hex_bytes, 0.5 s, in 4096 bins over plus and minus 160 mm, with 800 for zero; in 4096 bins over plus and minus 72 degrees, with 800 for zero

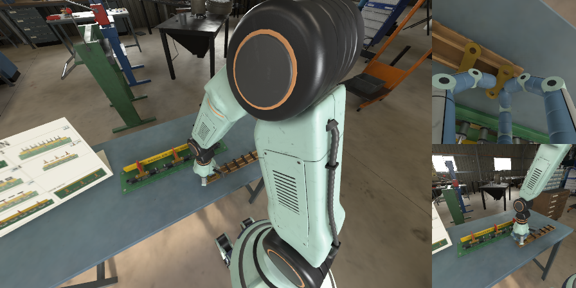R -47 619 292, -1 100 0, -89 -1 -46, 9, tips 0 -20 133, 7 5 132, -6 6 131. Base. Head -28 52. Camera 642, 0 79 62, 100 0 0

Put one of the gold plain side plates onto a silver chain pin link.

808807621800800800FFF800800800800800800800800800800800800800800
